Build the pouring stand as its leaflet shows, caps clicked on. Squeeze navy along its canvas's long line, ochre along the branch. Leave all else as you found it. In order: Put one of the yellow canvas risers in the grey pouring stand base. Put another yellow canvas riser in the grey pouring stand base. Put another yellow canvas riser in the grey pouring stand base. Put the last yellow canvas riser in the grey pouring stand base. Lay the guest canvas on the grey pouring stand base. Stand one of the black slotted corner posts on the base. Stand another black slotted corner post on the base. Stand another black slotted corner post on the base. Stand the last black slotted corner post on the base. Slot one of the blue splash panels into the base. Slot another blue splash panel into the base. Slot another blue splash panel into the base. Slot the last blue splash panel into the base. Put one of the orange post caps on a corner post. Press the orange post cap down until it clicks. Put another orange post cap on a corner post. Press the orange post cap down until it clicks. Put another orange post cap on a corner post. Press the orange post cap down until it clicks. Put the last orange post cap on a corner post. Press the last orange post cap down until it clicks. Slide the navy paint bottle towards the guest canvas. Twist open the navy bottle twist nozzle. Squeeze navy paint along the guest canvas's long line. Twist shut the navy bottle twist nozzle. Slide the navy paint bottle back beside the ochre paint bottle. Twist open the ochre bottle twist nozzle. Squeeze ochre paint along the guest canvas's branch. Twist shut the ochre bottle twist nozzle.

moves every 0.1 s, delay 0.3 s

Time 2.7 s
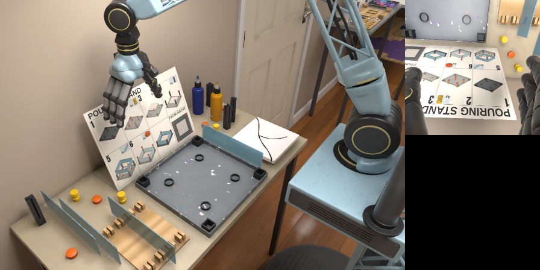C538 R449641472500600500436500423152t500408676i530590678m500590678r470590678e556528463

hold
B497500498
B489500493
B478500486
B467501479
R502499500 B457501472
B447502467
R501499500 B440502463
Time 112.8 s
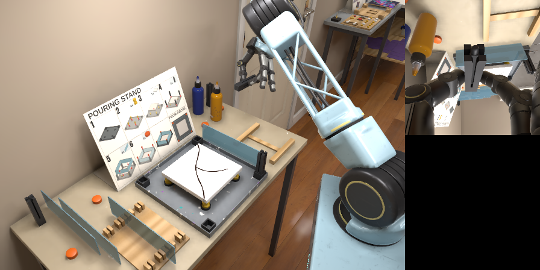C538 R546661551463582456568492427019t500478676i530605672m500520678r470596676e545570474

R490500467499483528500
R490502466499483528500
R490503466499482527500
R489503466499482527500
R489503466499483527500
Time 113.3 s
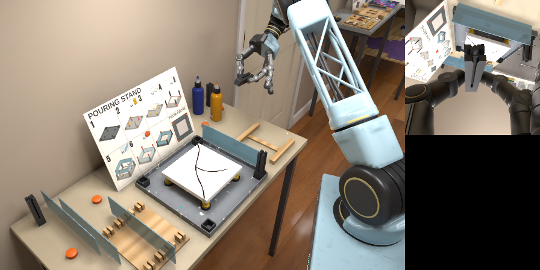C538 R540652534445559441582527450019t500478675i530605672m500520678r470594676e561558473

R489503467499483528500
R489503467499483527500e514508512
R488504466499482527500e524507513
R489504466499482527500e531508515
R489504466499483527500e531511516
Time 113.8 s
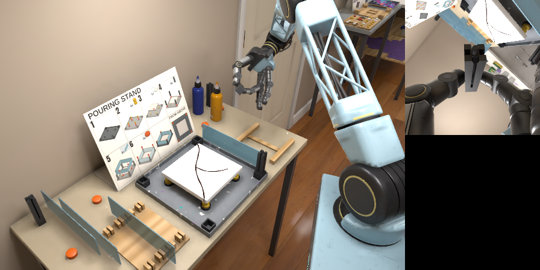C538 R535652516444532424572565474019t500478675i530605672m500520678r470594676e566561477

R487504467499483527500e527513516
R487504466500483527500e523516516
R487505466500483527500e519518515
R487506466500483527500e515520515
R487506466499483527500e510521514
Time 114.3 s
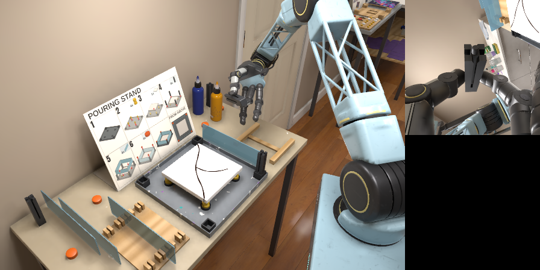C538 R529653499461508408539591491019t500478675i530605672m500520678r470594676e579566484

R486506465499483527500e504521513
R486506465499483527500e497519510
R486506465500483527500e492516507
R487506465500483527500
R487506465500483527500
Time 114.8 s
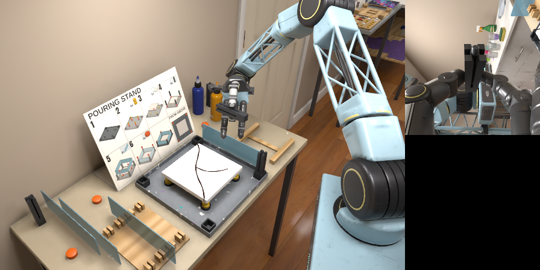C538 R523655481490495401495600495019t500478675i530605672m500520678r470594676e583576490

R486507465500483526500
R486507465500483526500
R487507465500483526500
R487507465500484526500e487507501
R487507465500484526500
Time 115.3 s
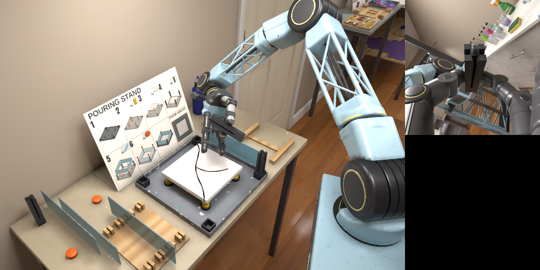C538 R517658463522497403452586486019t500478675i530605672m500520678r470594676e576582492

R488507465501484527500
R488507464501483527500e482493492
R488506464500483527500e482491491
R488507464500483526500e486492492
R489507465500484526500e491494494
